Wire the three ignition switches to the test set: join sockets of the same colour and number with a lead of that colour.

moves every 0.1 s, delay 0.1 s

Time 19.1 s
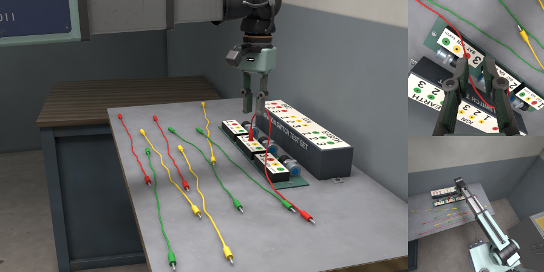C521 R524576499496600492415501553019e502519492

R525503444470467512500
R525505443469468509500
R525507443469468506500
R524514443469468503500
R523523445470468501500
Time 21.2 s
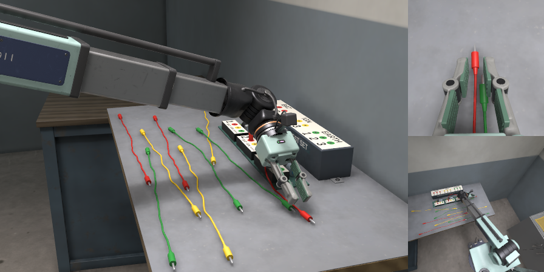C521 R542609456530557424407500463019e503568489

hold
hold
hold
R500501499
R500501499500500500491
R500501499500500500491
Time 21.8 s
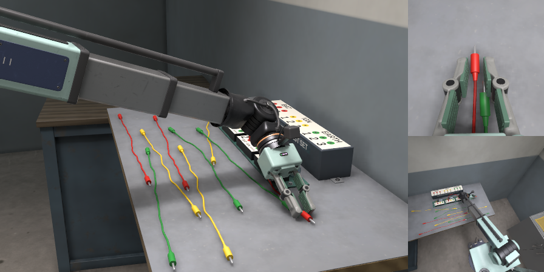C521 R543613453531557424407500462019e504572487

R500501499500500500491
R500500500500500500488
hold
hold
hold
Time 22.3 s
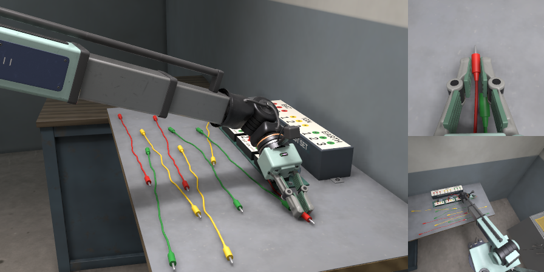C521 R543613453531557424407500462011e504572487

hold
R501488502501500501500
R501474505503501501500
R502454514507501503500
R504439524511501504500
R505429532514501506500
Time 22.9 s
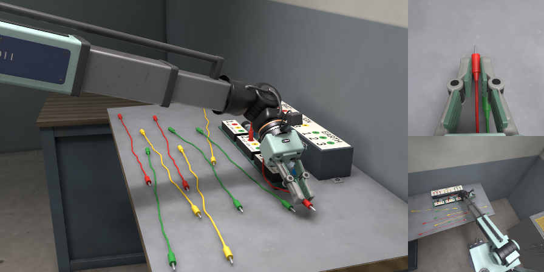C521 R543604456529561426407500463011e504565487

R506424537517502507500
R507422539520502507500
R507423541522502508500
R507424543523502508500
R507427546524502509500
